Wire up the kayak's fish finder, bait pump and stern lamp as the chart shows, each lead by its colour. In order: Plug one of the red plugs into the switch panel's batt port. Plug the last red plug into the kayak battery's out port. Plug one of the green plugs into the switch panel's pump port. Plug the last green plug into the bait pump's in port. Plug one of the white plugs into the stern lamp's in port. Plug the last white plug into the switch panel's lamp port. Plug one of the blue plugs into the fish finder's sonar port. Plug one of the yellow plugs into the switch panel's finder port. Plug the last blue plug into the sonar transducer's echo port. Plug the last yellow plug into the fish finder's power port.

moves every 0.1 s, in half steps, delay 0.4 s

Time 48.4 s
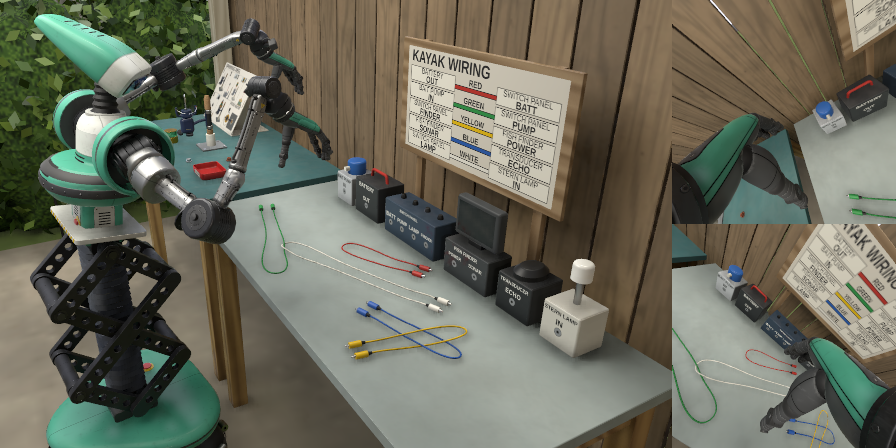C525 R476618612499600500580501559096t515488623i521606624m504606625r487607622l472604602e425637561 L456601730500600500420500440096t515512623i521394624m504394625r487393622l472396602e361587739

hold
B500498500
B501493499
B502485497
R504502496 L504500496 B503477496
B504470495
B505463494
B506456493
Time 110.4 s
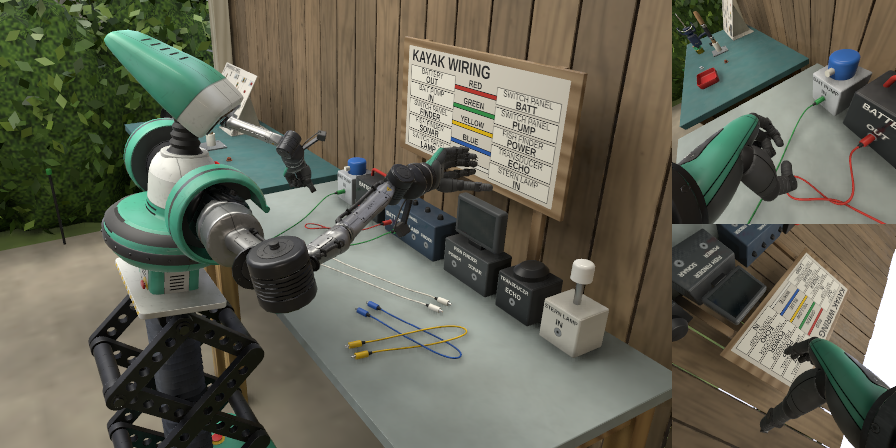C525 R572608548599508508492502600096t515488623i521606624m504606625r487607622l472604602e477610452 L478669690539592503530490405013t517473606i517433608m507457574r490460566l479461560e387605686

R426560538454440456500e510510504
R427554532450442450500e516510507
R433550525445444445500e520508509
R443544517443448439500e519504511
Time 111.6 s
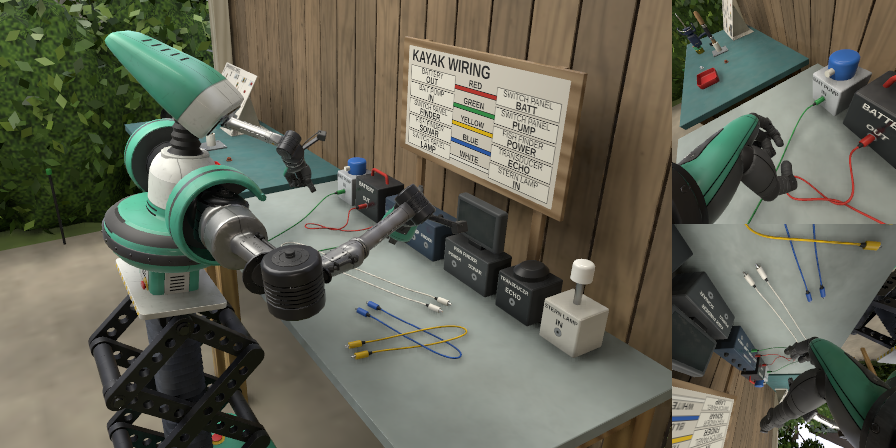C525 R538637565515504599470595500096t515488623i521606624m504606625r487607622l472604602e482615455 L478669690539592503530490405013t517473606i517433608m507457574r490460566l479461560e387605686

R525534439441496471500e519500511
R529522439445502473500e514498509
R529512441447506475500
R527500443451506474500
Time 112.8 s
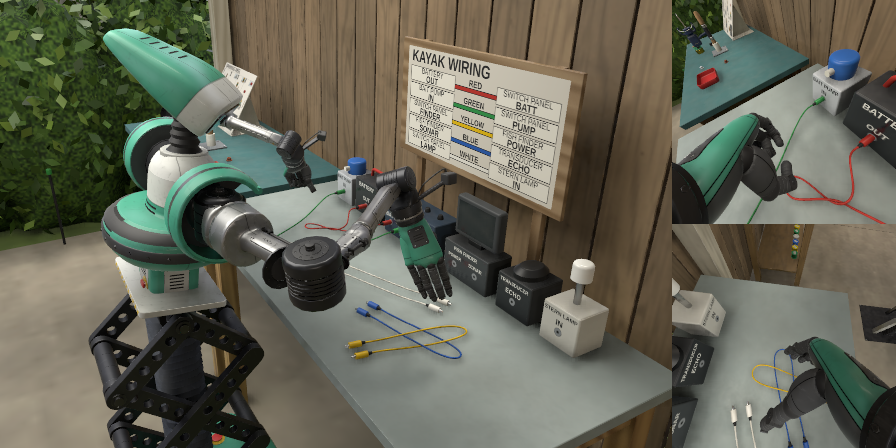C525 R551654531530585543522538410096t515488623i521606624m504606625r487607622l472604602e489614460 L478669690539592503530490405013t517473606i517433608m507457574r490460566l479461560e387604685

R504496492
R500498498498500498500
R500498500
hold
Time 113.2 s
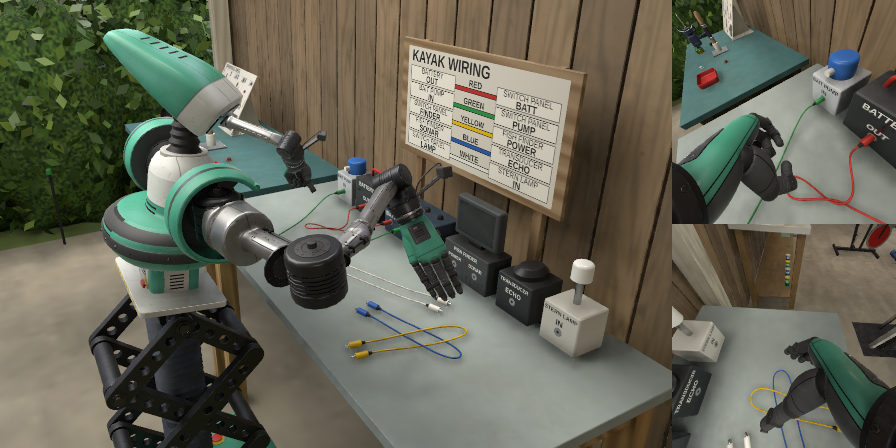C525 R555650525542586529520523405096t515488623i521606624m504606625r487607622l472604602e490614461 L478669690539592503530490405013t517473606i517433608m507457574r490460566l479461560e387604685

hold
hold
hold
hold
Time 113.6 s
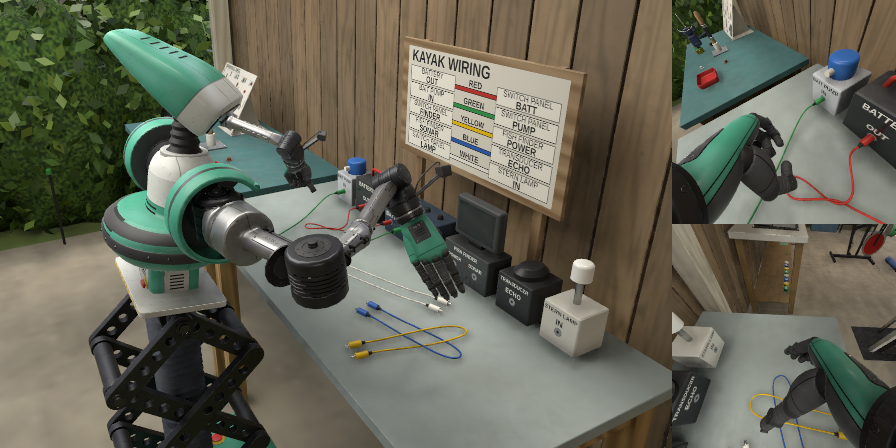C525 R555650524543586527520520404096t515488623i521606624m504606625r487607622l472604602e490614461 L478669690539592503530490405013t517473606i517433608m507457574r490460566l479461560e387604685

R500498498
hold
Re496494496
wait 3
Rm500498500
Ri498500500m500481499r500489501l500498501
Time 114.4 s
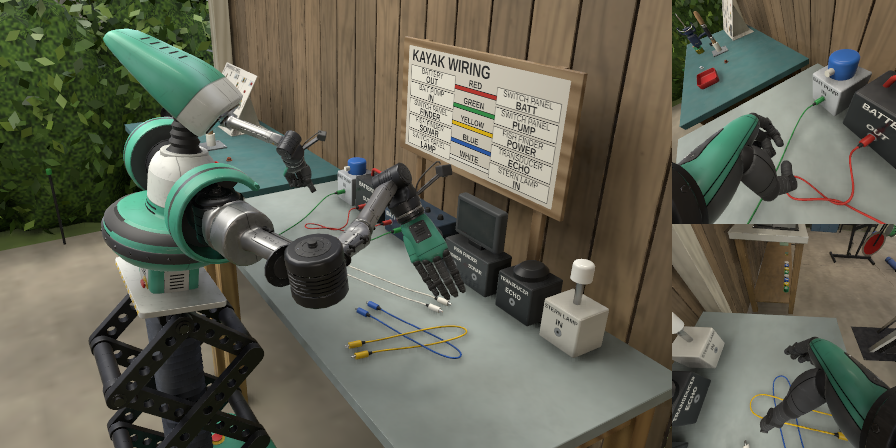C525 R555649524543586527520520404096t515488623i521606624m504606625r487607622l472604602e490613461 L478669690539592503530490405013t517473606i517433608m507457574r490460566l479461560e387604685

Ri496500500m500456485r500458494l502476507
Ri495500500m502446462r502437467l506446496
Rm502460457r503451448l507440468
Ri498500500m502484470l505463455
Rl501490466
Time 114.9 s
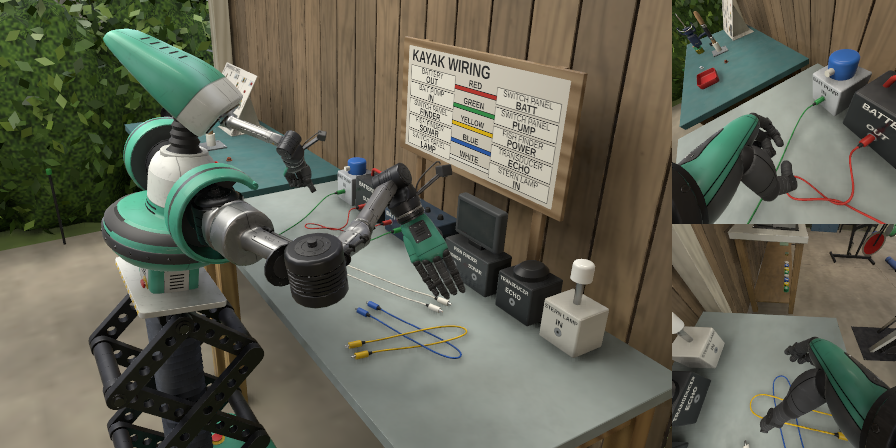C525 R555649524543586527520520404096t515488623i521606624m504600625r488604622l472604603e490613461 L478669690539592503530490405013t517473606i517433608m507457574r490460566l479461560e387604685

Rm500499494l500500486
Ri500499500m500499496r500500495l500501494
R500502504500502500500t500506502i500494502m500500497
R498506510500506500500t500511501i500489501
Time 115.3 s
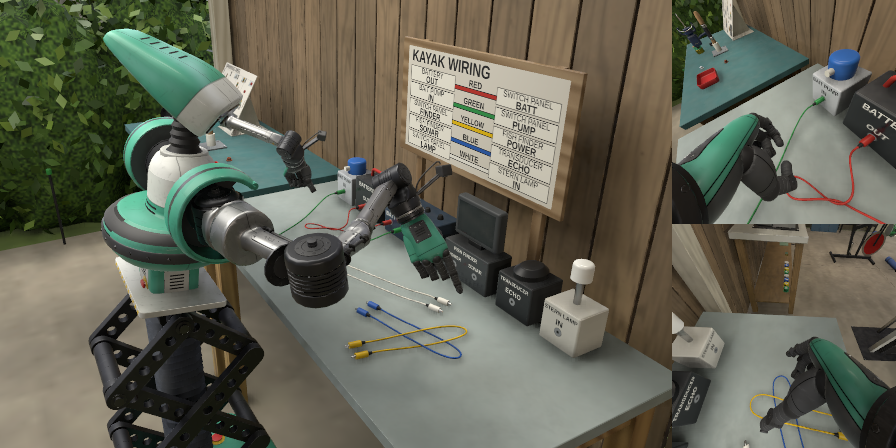C525 R555649524543586527520520404072t515488623i516604624m506544581r490540574l479538576e490613461 L478669690539592503530490405013t517473606i517433608m507457574r490460566l479461560e387604685

R500516532496516502500t500511501i500485498
R501530560494528504500t500510499i500489495
R502546588492540506500t500509495i500490488e587496610
R503558602490546508500t500511489i501489485e587478636
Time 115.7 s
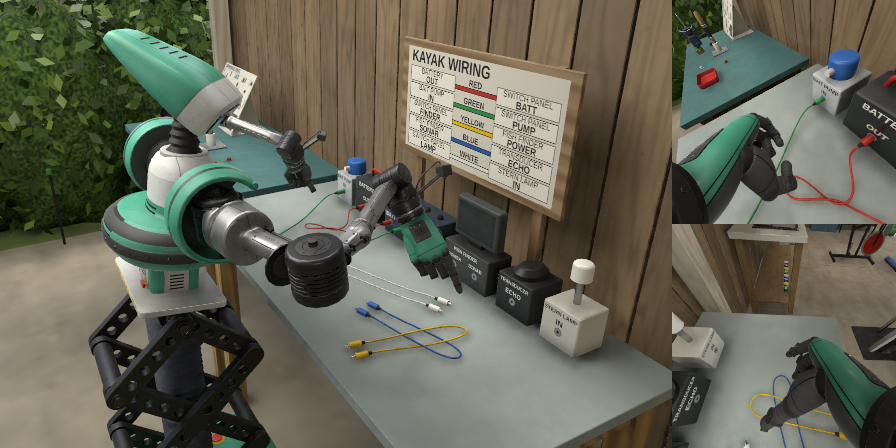C525 R555650524543586527519520404067t515491624i515602625m506544575r490540567l479539560e490613461 L478669690539592503530490405013t517473606i517433608m507457574r490460566l479461560e387604686

R503560606488550509500t501512484i501489488e576470653
R503566606488552509500t501510487i501490494e558484663
R501574606490552510500t501511493i501491499e538496668
R501582608492550510500t500510497i500495500e519502679
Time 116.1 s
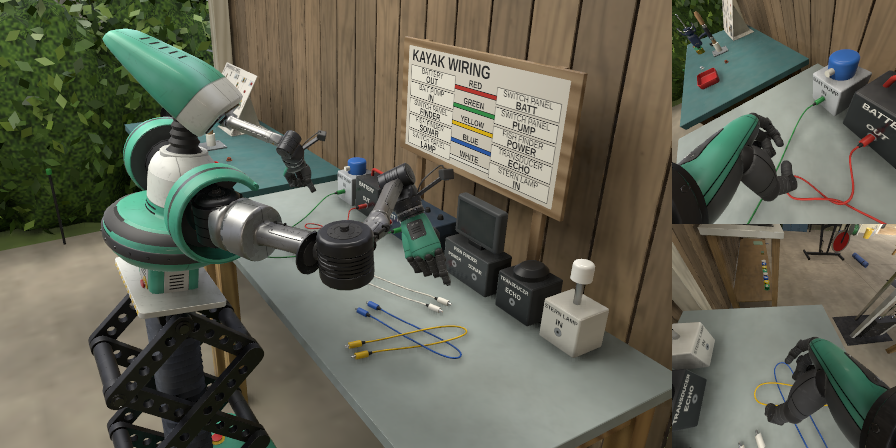C525 R555657536545588513498516401042t516506622i516583616m506544575r490540566l479539560e502613474 L478669689539592503530490405013t517473606i517433608m507457574r490460566l479461560e387604685

R503580600494548510500t500504499i500496500e496508672
R502572588496542508500e482530657
R503554568498532506500t500499500i500498500e472542624
R500538542500518504500t500503500
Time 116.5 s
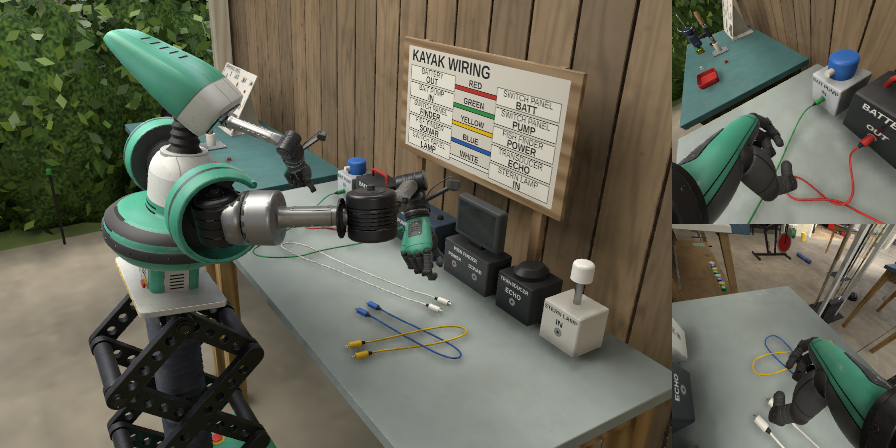C525 R556669554541591492466507406024t517519607i517571608m506544575r490540566l479539560e514610507 L478669690539592503530490405013t517473606i517433608m507457574r490460566l479461560e387604685

R501518520502508502500
R500508506t500500499i500498500
Rt501504499i501494498m500500498r500501498l500500498
Rt501500500i500499500m500499500r500501500l501500500
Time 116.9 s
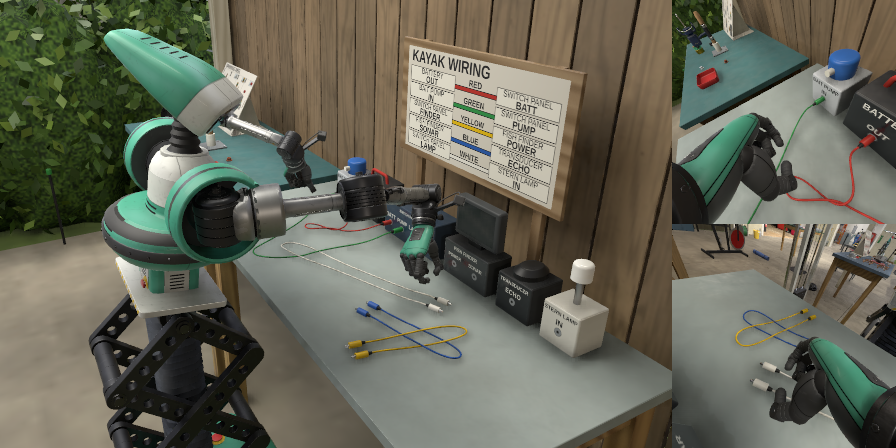C525 R556684572531592477439500421018t517523606i517567608m506544574r490540566l479539560e511615539 L478669690538592503530490405013t517473606i517433608m507457574r490460566l479461560e387604686

R502498500500500500500t501504499i501497498m500500499r500500499l500500499
Rt500500501i500503501m500500501r500500501l500500501
hold
R500500498
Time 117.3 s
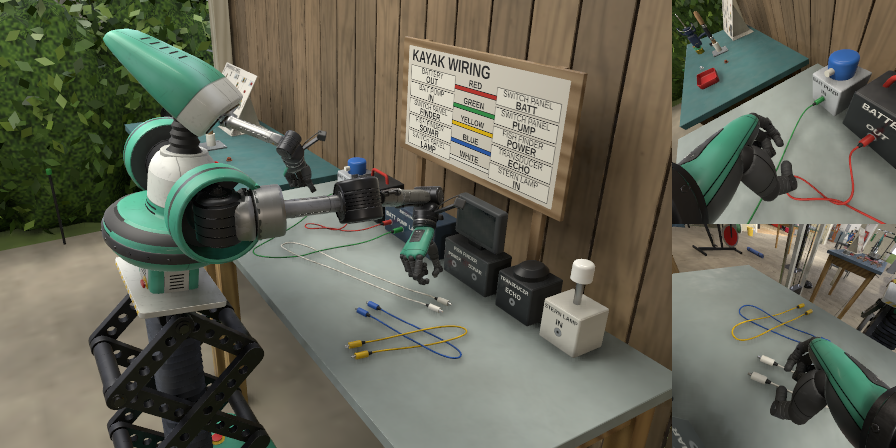C525 R555687574529593476436500423014t517526606i518565607m506544574r490540566l479539559e509618544 L478669690539592503530490405013t517473606i517433608m507457574r490460566l479461560e387604685

R504504496
R512510491
R525520483
R535528476500498500500
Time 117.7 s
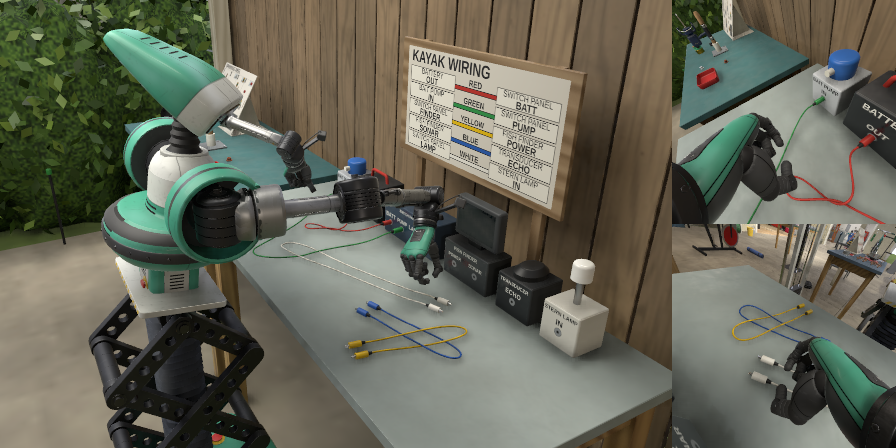C525 R556686575529593476436500423012t517528607i518566608m506543574r490541566l479539560e509618545 L478669690539592503530490405013t517473606i517433608m507457574r490460566l479461560e387604685

R533528478
R523522485500498500500
R510520494
R502522496
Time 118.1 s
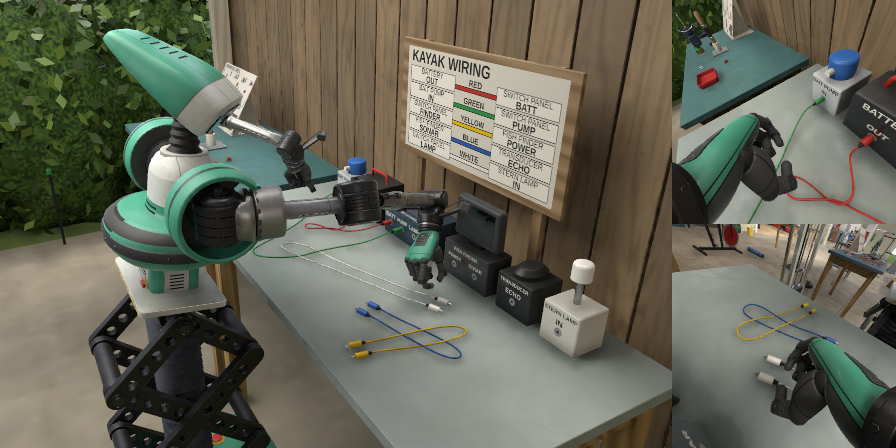C525 R559689572529593476436500423013t517527607i518567608m506543574r490541566l479539560e509620545 L478669690539592503530490405013t517473606i517433608m507457574r490460566l479461560e387604685

R498520498
R498518498
R498512498
R500508500
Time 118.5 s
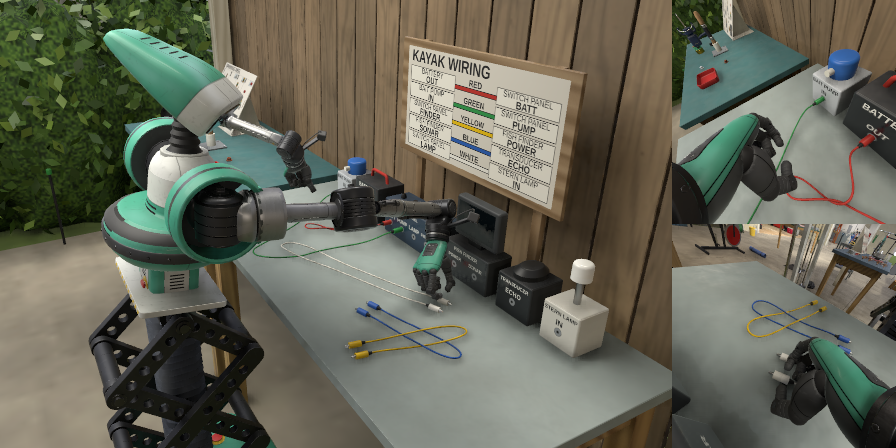C525 R563694569529593476437500423013t517527607i518567608m506543574r490541566l479539560e507625548 L478669690539592503530490405013t517473606i517433608m507457574r490460566l479461560e387604686

hold
hold
hold
hold
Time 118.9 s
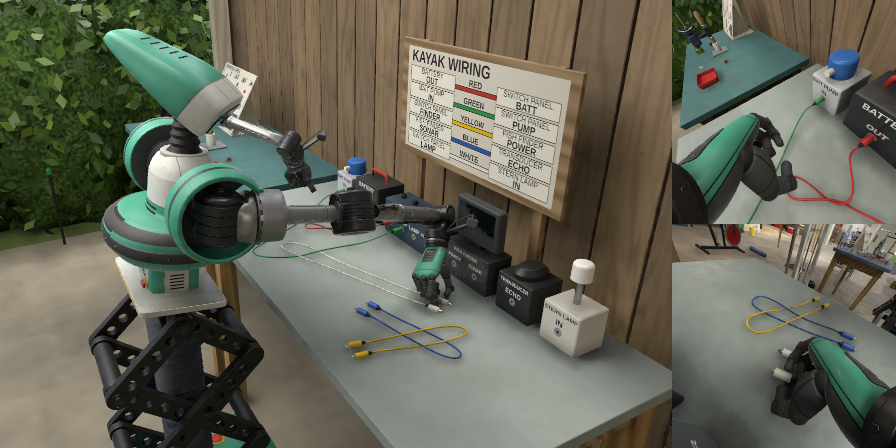C525 R563698569529593476437500423013t517527607i518567608m506543574r490541566l479539560e506627549 L478669690539592503530490405013t517473606i517433608m507457574r490460566l479461560e387604685

hold
hold
hold
hold
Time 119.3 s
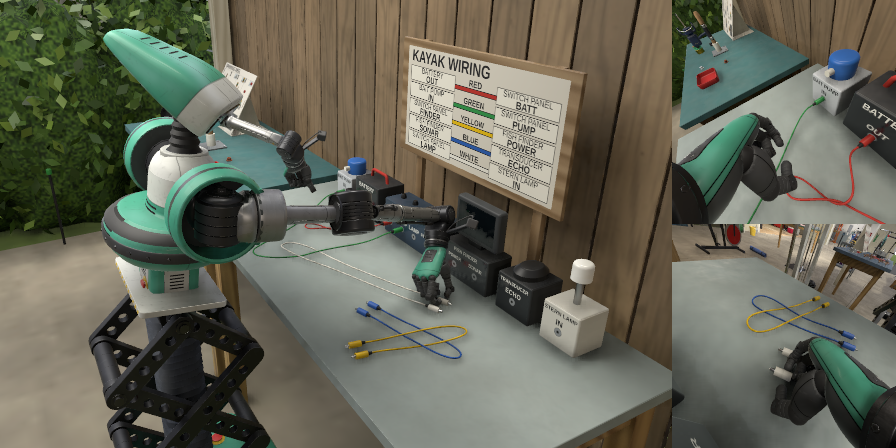C525 R563698569529593476437500423013t517527607i518567608m506543574r490541566l479539560e506628549 L478669690539592503530490405013t517473606i517433608m507457574r490460566l479461560e387604685

R500500498
hold
R500500500
hold
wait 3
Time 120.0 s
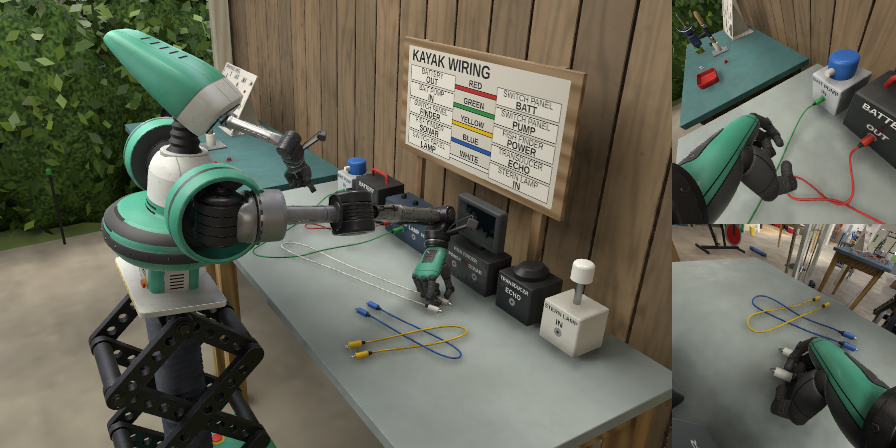C525 R563698569529593476437500423013t517527607i518567608m506543574r490541566l479539560e506628549 L478669690539592503530490405013t517473606i517433608m507457574r490460566l479461560e387604686

hold
hold
hold
hold
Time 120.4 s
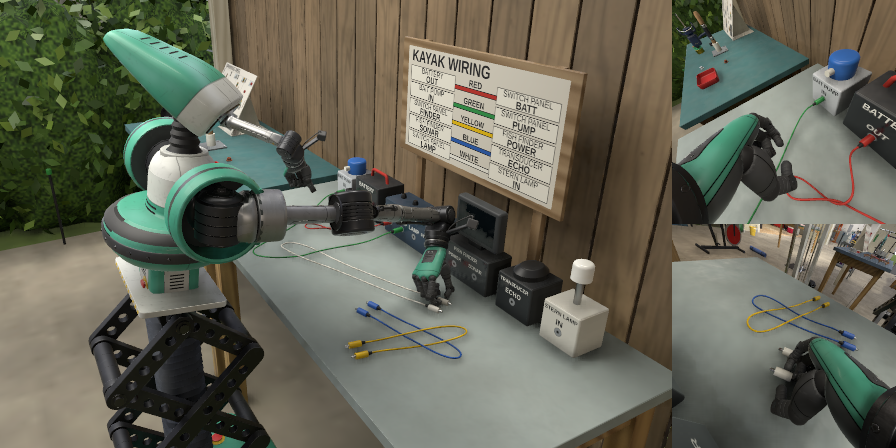C525 R563698569529593476437500423013t517527607i518567608m506543574r490541566l479539560e506628549 L478669690539592503530490405013t517473606i517433608m507457574r490460566l479461560e387604685

hold
R500500500
hold
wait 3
R496502494t500504500i500497500
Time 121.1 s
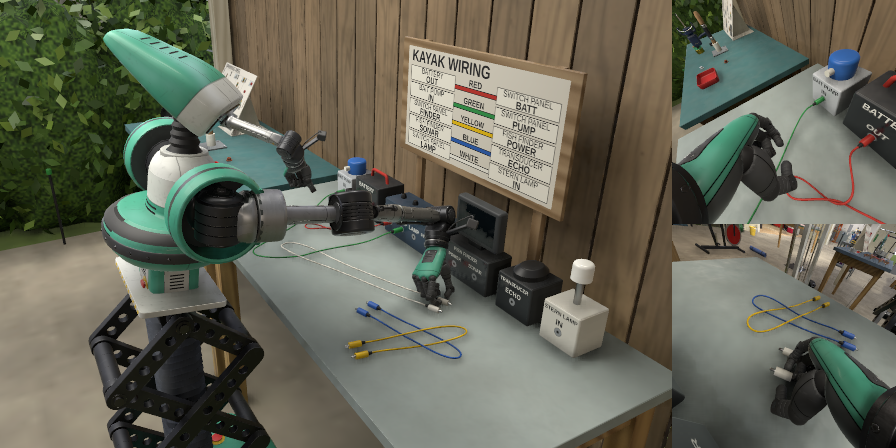C525 R563698569529593476437500423013t517527607i518567608m506543574r490541566l479539560e506628550 L478669690539592503530490405013t517473606i517433608m507457574r490460566l479461560e387604685

R494504490t500505500i500495500
R494502492i500495500
Ri500495500
Rt500501500i500495500
R500498500t500502500i501495500
Rt500500499i500499500
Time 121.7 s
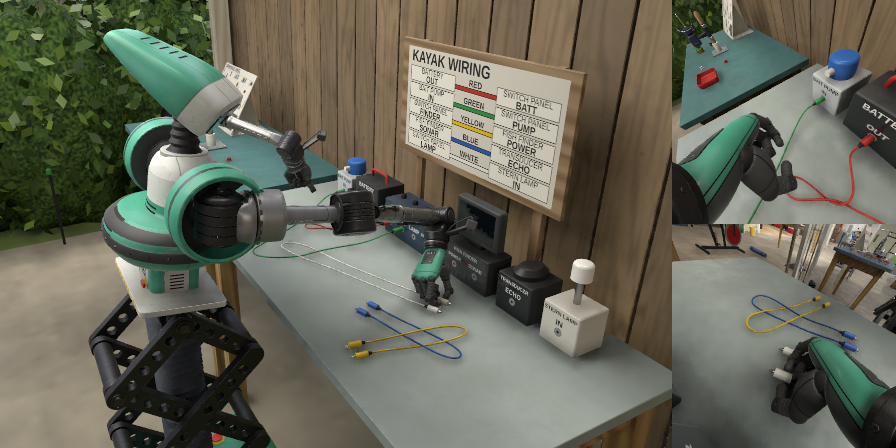C525 R562699568529593476437500423009t517530607i518564608m506543574r490541566l479539560e507627547 L478669690539592503530490405013t517473606i517433608m507457574r490460566l479461560e387604686

Rt501507495i502492495m500500499r500500499l500500499
Rt502516490i503485489m500500497r500500497l501500497
Rt503521487i504480485
Ri504481487m500500497r500500497l501501497
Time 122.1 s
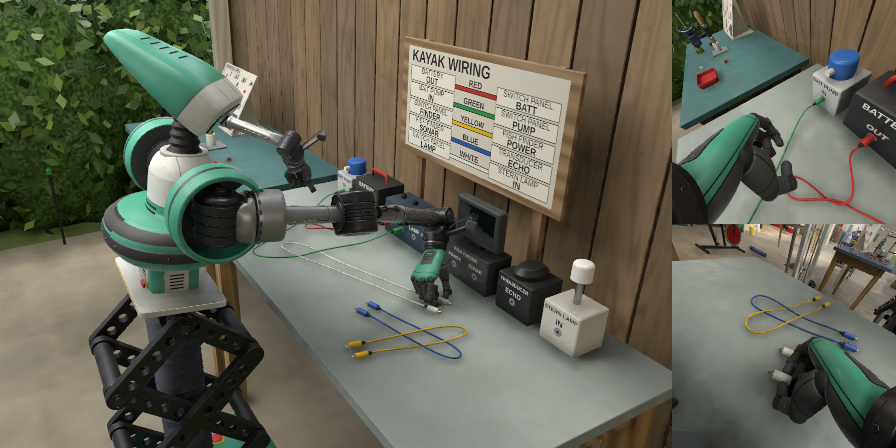C525 R562699568529593476437500423004t517532607i518559608m506543574r490541566l479539560e508626546 L478669690539592503530490405013t517473606i517433608m507457574r490460566l479461560e387604685

Rt503521488i503480487m500500497r500500497l501500497
Ri504480487m500500497l500500498
Rm500500497r500500497l500500498
R500496500
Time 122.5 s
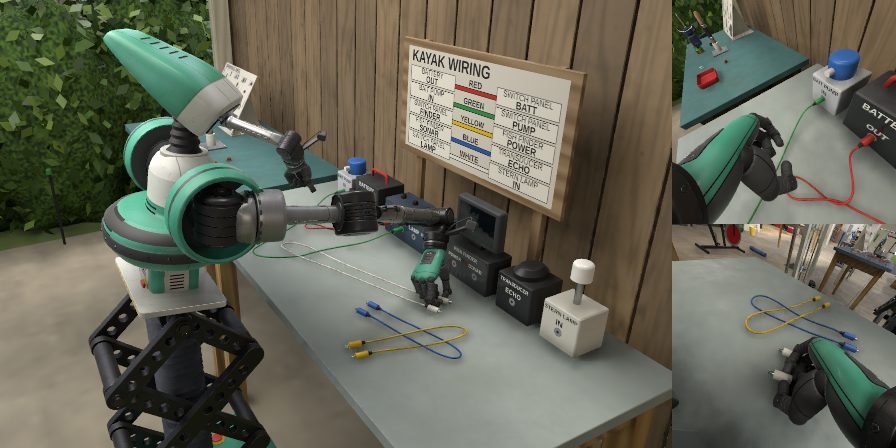C525 R562699568529593476437500423001t517534605i519557607m506543572r490541564l479539558e508626546 L478669690539592503530490405013t517473606i517433608m507457574r490460566l479461560e387604685

R500488500m500500497r500500497l500501498
R498472498
R496456496m500500497r499501498l500501498
R502448490500496500500
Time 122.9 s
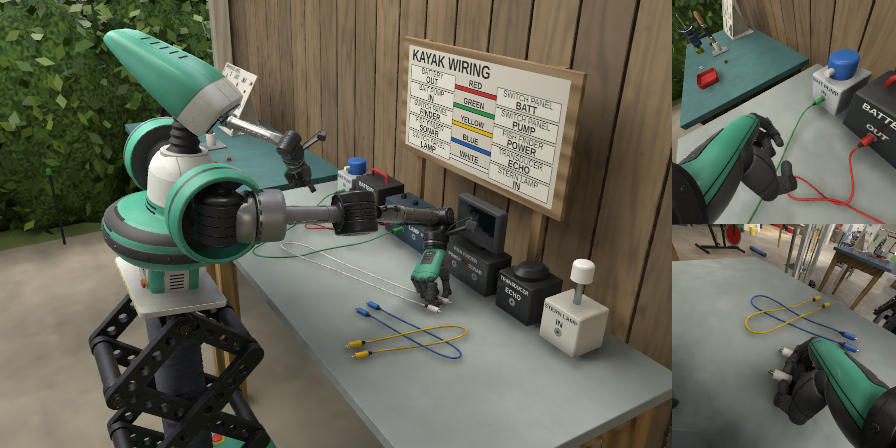C525 R562699568529593476437500423000t518535606i519557607m506543568r491540561l479539555e508626546 L478669690539592503530490405013t517473606i517433608m507457574r490460566l479461560e387604685

R509450482502490500500
R528458457504474498500m500501499r500501499l500501499
R547464428506458496500
R561470405508444498500
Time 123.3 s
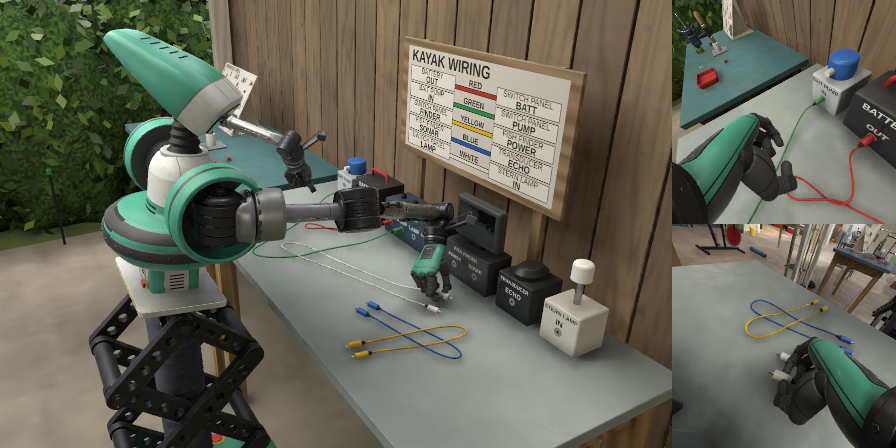C525 R562695568529593476437500423000t518535606i519557607m506543565r491540558l479540552e509623544 L478669690539592503530490405013t517473606i517433608m507457574r490460566l479461560e387604686

R569476395510438498500r500502499
R573484390512434497500
R573492390512432499500
R573500390510432500500e472504369
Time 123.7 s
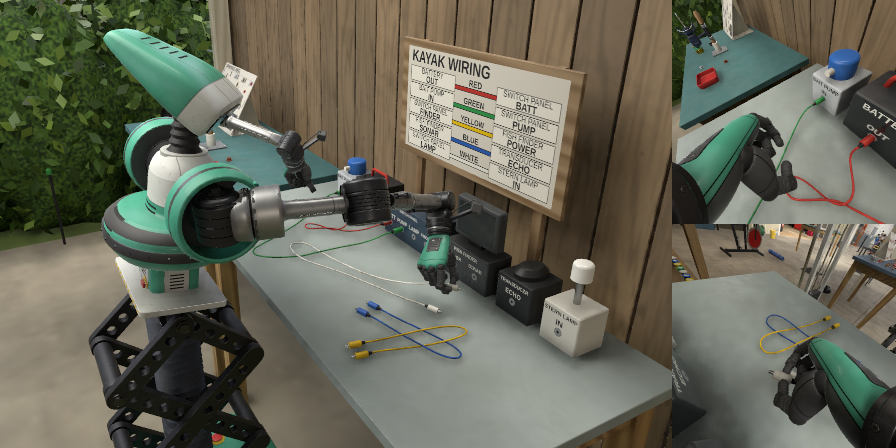C525 R567685560534593484451503413001t518535606i519557607m506544563r490542556l478542551e514613530 L478669690539592502530490405013t517473606i517433608m507457574r490460566l479461560e387604686

R575510390510434500500
R573518394510438502500
R567520405508442502500
R549516430506458500500
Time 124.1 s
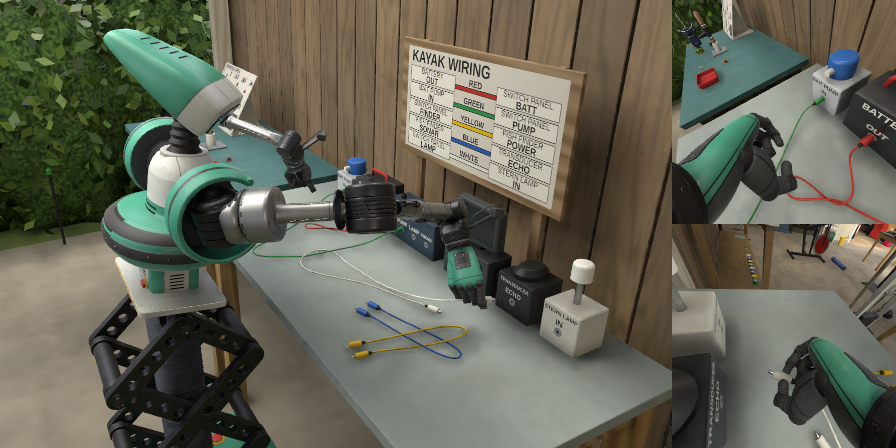C525 R580682542537593505488510401001t518535606i519557607m506544563r490543556l478542551e513606502 L478669690539592503530490405013t517473606i517433608m507457574r490460566l479461560e387604685

R530508456504476500500
R515502481502490500500
hold
R500500500500500498500
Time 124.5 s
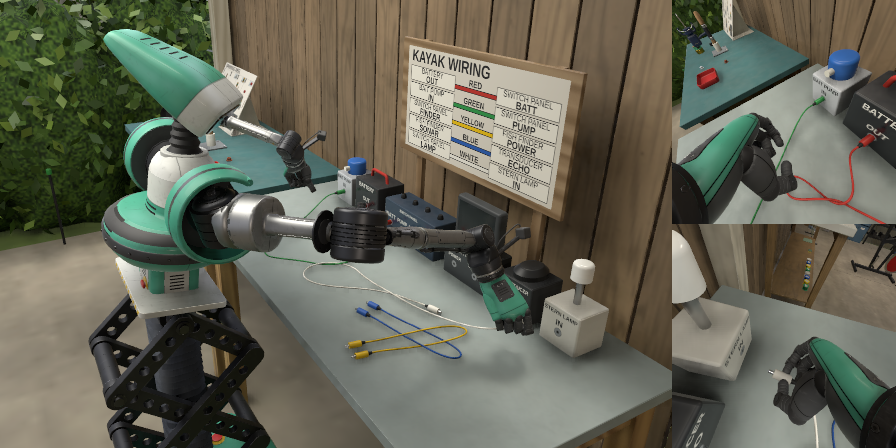C525 R596685520526592529537518409001t518535606i519557607m506544563r490543556l478542551e507609483 L478669689539592503530490405013t517473606i517433608m507457574r490460566l479461560e387604686

hold
hold
hold
hold
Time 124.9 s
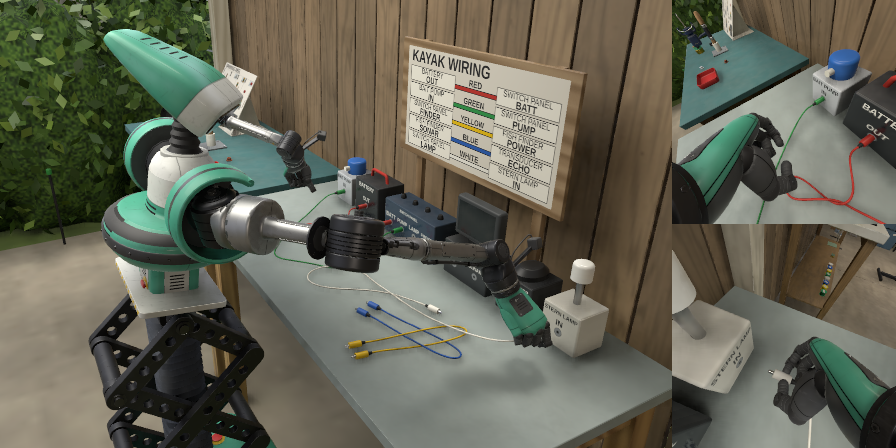C525 R600686514522592533547520414001t518535606i519557607m506544563r490543556l478542551e506611480 L478669690539592503530490405013t517473606i517433608m507457574r490460566l479461560e387604686

R500500502
hold
hold
R500500500
hold
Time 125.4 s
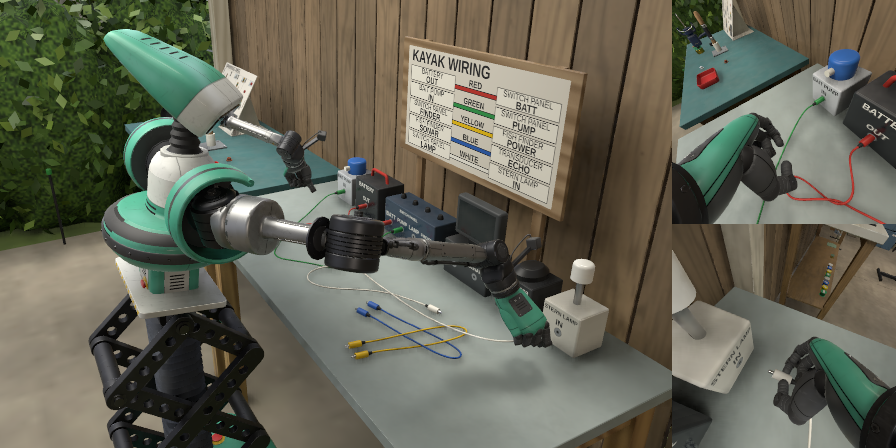C525 R600686514523592533547519414001t518535606i519557607m506544563r490543556l478542551e506611480 L478669690539592503530490405013t517473606i517433608m507457574r490460566l479461560e387604686

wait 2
R504502502500498502500
R510506506498498504500
R523514513496500506500
R533520518494500508500
R535520520496500508500
R533512518
